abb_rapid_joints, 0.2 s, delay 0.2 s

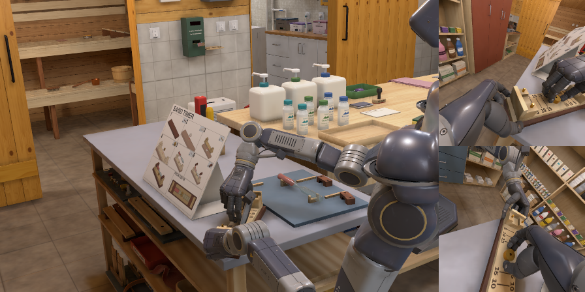R joints 25 63 -39 43 72 -95 -83, 595 -198 850, 0 0 -100, 2 100 0, 29, tips 15 25 125, 23 68 126, 7 69 126, -10 40 66, -22 39 59. L joints 8 25 -42 84 16 -43 64, 572 -71 827, 16 -75 -64, -98 -20 0, 35, tips 15 -12 124, 15 -79 125, 6 -45 63, -10 -43 56, -22 -42 51. Torso joints 527. Base. Camera -52 979 1494, 49 -82 -31, -86 -50 -5
T_ROB_R: MoveAbsJ [24.5,63.1,-38.9,43.4,71.7,-95.2,-82.7], vmax, fine, tool0;
T_ROB_R: g_MoveTo 28.5;
T_ROB_R: Set_thumb [15.1,25.1,124.5];
T_ROB_R: Set_index [23.4,68.5,125.6];
T_ROB_R: Set_middle [6.6,68.7,125.7];
T_ROB_R: Set_ring [-9.5,40.0,66.4];
T_ROB_R: Set_little [-21.5,39.3,59.1];
T_ROB_L: MoveAbsJ [8.0,24.6,-41.5,83.7,15.5,-42.8,64.0], vmax, fine, tool0;
T_ROB_L: g_MoveTo 35.0;
T_ROB_L: Set_thumb [15.2,-12.3,124.4];
T_ROB_L: Set_index [14.9,-79.4,125.3];
T_ROB_L: Set_middle [6.0,-45.3,62.5];
T_ROB_L: Set_ring [-10.3,-43.1,55.7];
T_ROB_L: Set_little [-22.2,-42.1,50.6];
Set_torso [526.8];
Set_base [0.0,0.0,0.0];

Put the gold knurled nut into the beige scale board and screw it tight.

T_ROB_R: MoveAbsJ [24.6,62.9,-39.0,44.0,71.3,-94.8,-81.8], vmax, fine, tool0;
T_ROB_R: g_MoveTo 6.6;
T_ROB_R: Set_thumb [15.1,30.1,124.5];
T_ROB_R: Set_index [23.4,62.1,125.6];
T_ROB_R: Set_middle [6.6,62.2,125.7];
T_ROB_R: Set_ring [-9.5,40.0,66.6];
T_ROB_R: Set_little [-21.3,39.3,58.5];
T_ROB_L: MoveAbsJ [7.9,24.6,-41.6,83.5,15.5,-42.6,64.0], vmax, fine, tool0;
T_ROB_L: g_MoveTo 19.7;
T_ROB_L: Set_thumb [14.5,-33.3,121.4];
T_ROB_L: Set_index [17.3,-58.9,122.2];
T_ROB_L: Set_middle [6.0,-44.9,62.7];
T_ROB_L: Set_ring [-10.7,-42.6,55.5];
T_ROB_L: Set_little [-21.7,-41.7,50.9];
